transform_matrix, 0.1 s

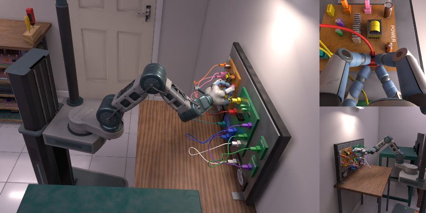R 734 251 326, 60 80 0, 56 -42 71, 18, tips 0 -17 155, 16 0 155, 0 20 158, -20 0 158. Base. Camera 528 -918 1068, -9 78 -62, 98 18 9
matrix: -0.567 0.564 0.601 0.734 0.429 -0.421 0.799 0.251 0.703 0.711 -0.003 0.326; gripper: 0.018; thumb: 0.000 -0.017 0.155; index: 0.016 0.000 0.155; middle: 0.000 0.020 0.158; ring: -0.020 0.000 0.158
base: 0.000 0.000 0.000

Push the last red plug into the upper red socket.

matrix: -0.565 0.560 0.606 0.743 0.432 -0.425 0.796 0.251 0.703 0.711 -0.002 0.326; gripper: 0.003; thumb: 0.000 0.005 0.143; index: -0.020 0.000 0.127
